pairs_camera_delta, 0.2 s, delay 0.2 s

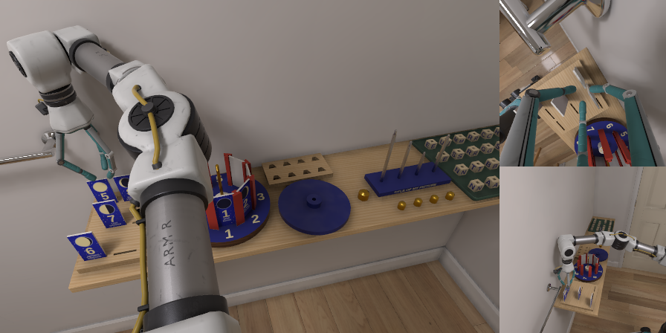R -368 15 743, 7 74 67, 79 -45 42, 31, tips 0 -22 200, 19 12 199, -19 11 199. Base. Camera 592, -7 -77 -64

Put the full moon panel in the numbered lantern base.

position x=-25 y=+7 z=+8 rotation rx=+0.1 ry=-2.6 rz=-1.5 grip=-1 thumb thumb_x=+0 thumb_y=+0 thumb_z=-1 index index_x=+0 index_y=+0 index_z=+0 middle middle_x=+0 middle_y=+0 middle_z=-1 | base forward=+0 left=+0 turn_left=+0.0
